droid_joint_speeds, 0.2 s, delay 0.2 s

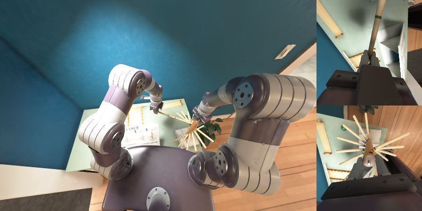R joints 5 -3 33 120 -1 30 -128, 328 -214 330, 1 -1 -100, -83 -56 0, 37. L joints -21 20 33 94 0 33 -86, 413 50 278, 0 0 -100, -95 31 0, 10. Torso joints 808. Base. Camera 13 5 933, 57 4 -82, 8 -100 0

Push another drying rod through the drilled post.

[0.00, 0.00, 0.00, 0.00, 0.00, 0.00, 0.00, 0.71, -0.32, 0.05, -0.01, -0.04, 0.11, 0.02, 0.27, 1.00, 0.000, 0.000, 0.000, 0.00]
